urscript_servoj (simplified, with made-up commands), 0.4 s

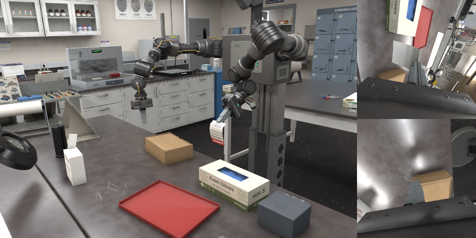R joints 96 24 -126 65 -54 23 55, 646 -282 148, 2 14 -99, -99 15 0, 0. L joints 103 15 -134 128 -75 -65 120, 555 194 227, 82 -2 -57, 57 -1 82, 0. Torso joints 939. Base. Camera 1432 990 582, -60 -75 -28, -77 64 -4
right: servoj([1.6722, 0.4271, -2.1904, 1.1306, -0.9503, 0.4040, 0.9546])
right: rq_move(255)
left: servoj([1.7989, 0.2565, -2.3311, 2.2398, -1.3025, -1.1372, 2.0944])
left: rq_move(255)
set_torso([0.939])
set_base([0.000, 0.000, 0.0000])

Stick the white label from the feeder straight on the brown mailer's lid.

right: servoj([1.6730, 0.4277, -2.1898, 1.1333, -0.9508, 0.4026, 0.9560])
right: rq_move(254)
left: servoj([1.7884, 0.0490, -2.2271, 2.0348, -1.2764, -0.9805, 2.0462])
set_base([0.000, 0.000, -0.0001])
